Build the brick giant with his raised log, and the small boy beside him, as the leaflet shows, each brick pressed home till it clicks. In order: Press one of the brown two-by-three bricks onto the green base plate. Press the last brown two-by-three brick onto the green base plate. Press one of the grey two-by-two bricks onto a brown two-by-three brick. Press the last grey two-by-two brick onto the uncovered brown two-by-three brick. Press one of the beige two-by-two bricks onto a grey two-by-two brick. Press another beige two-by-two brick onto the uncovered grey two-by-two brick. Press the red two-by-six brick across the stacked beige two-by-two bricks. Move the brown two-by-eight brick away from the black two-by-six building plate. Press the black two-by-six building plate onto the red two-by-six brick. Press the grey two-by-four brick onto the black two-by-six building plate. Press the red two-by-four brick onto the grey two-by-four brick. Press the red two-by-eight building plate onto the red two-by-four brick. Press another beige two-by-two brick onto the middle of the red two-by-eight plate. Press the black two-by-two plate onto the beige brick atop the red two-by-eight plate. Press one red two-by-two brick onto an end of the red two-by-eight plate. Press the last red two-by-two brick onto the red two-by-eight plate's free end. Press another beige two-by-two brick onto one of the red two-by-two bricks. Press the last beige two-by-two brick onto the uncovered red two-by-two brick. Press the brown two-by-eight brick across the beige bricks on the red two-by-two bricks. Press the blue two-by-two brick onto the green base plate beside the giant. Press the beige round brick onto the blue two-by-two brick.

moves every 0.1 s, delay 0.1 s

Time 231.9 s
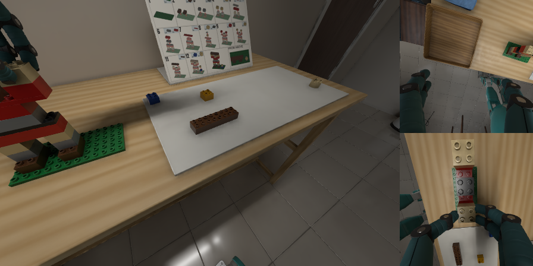C546 R438516297497600498457500590027t500478645i512522646m488522646e509447322 L370469232500600500578500563126t500575645i512426647m488426647e389433163 E461546

R500498500t500498499i500503500m500503500
R500491500t500497499i500503500m500503500
R503483501t500492500i500508500m500508500
R515482503500499500500t500490501i500509501m500509500
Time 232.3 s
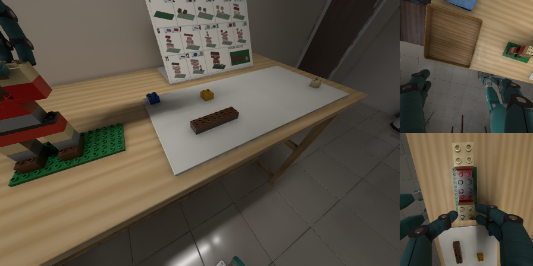C546 R438513297497600498457501590033t500475645i512525646m488525647e509446322 L370469232500600500578500563126t500575645i512426647m488426647e389433163 E461546

R528488507e526487513
R538499510501499499500t500495500m500504500
R544510512
R546519512500499499500t500499500i500501500
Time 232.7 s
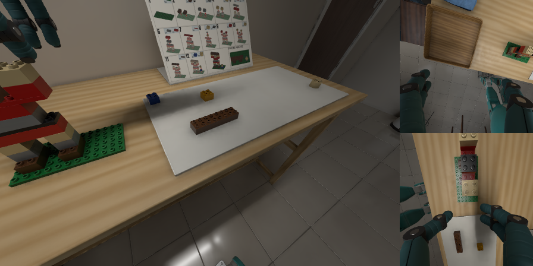C546 R454511301497600499456500590051t500465645i512533647m488533647e523442329 L370469232500600500578500563126t500575645i512426647m488426647e389433163 E461546

R545521512500498499500
R545522512
R544522511500499499500e540505510
R545522511500499499500e540504507
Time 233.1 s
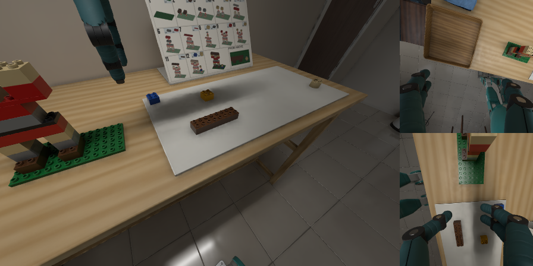C546 R472519306498600499454500589052t500465645i512534647m488533647e537445334 L370469232500600500578500563126t500575645i512426647m488426647e389433163 E461546

R544521512500499499500e541505505
R544522512500499499500e541506503
R545522512500499499500
R545522512500499499500
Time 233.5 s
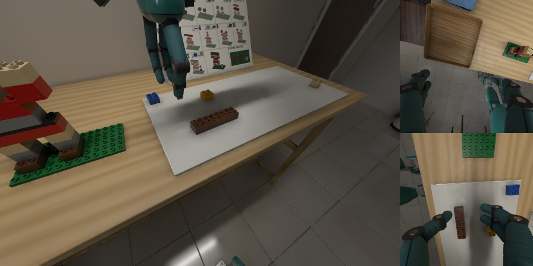C546 R491529310499600499453500588052t500465645i512534647m488533647e555447337 L370469232500600500578500563126t500575645i512426647m488426647e389433163 E461546

R543522511501499499500
R536522509501499499500
R527521507500499499500
R515518504500499499500
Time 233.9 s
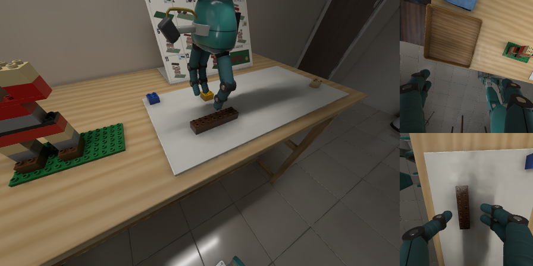C546 R510539315500600500451500587052t500465645i512534647m488533647e574450335 L370469232500600500578500563126t500575645i512426647m488426647e389433163 E461546

R506514502
R501508501
R500503500
hold
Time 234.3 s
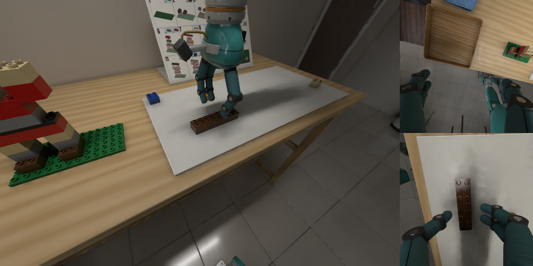C546 R511543316500600500451500587052t500465645i512534647m488533647e575452335 L370469232500600500578500563126t500575645i512426647m488426647e389433163 E461546

hold
hold
R501509499t500505500i500495500m500495500
R503518498
R503520499t500505500i500495500m500495500e495509501
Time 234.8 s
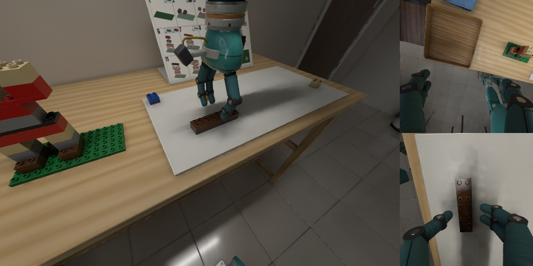C546 R512546315501600500451500587047t500467645i512532647m488531647e575453335 L370469232500600500578500563126t500575645i512426647m488426647e389433163 E461546

R501516499t500505500i500495500m500495500e495507501
R500510500t500505500i500494500m500495500e497504501
R500505500t500505500i500494500m500495500
Rt500505500i500494500m500495500
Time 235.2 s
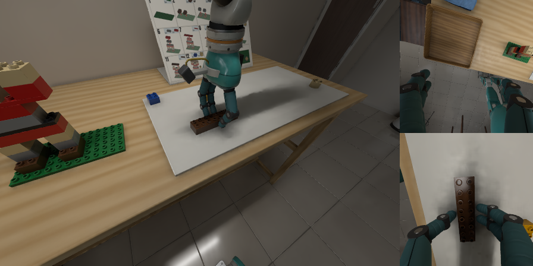C546 R512552315500600500451500587035t500473645i512525647m488525647e573457335 L370470232500600500578500563126t500575645i512426647m488426647e389433163 E461546

R500500500t500505500i500494500m500495500
Rt500502500i500494500m500495500
Rt500505499i500496499m500496499
Rt500516494i500488495m500489496
Rt500527488i500481492m500481493
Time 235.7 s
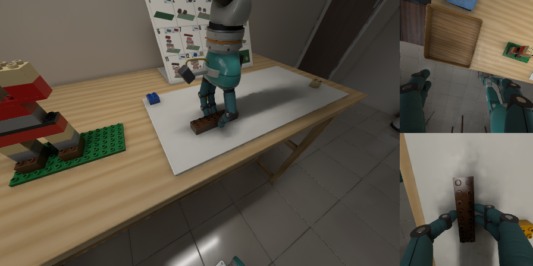C546 R512552315500600500451500587029t500476646i512521647m488521647e573457335 L370469232500600500578500563126t500575645i512426647m488426647e389433163 E461546

Rt500529486i500478491m500479492
Ri500478491
R500499500m500478491
R500491500
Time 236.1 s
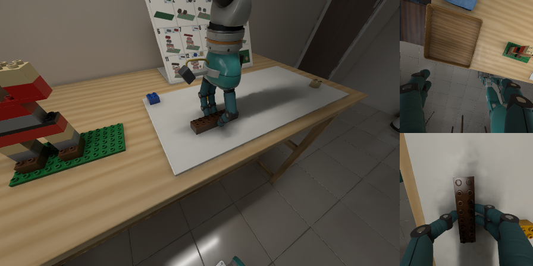C546 R512552315500600500451500587026t500478645i512520646m488521646e573457335 L370469232500600500578500563126t500575645i512426647m488426647e389433163 E461546

R499481500i500477491
R495472499500501500500
R489466498
R478465496500501500500
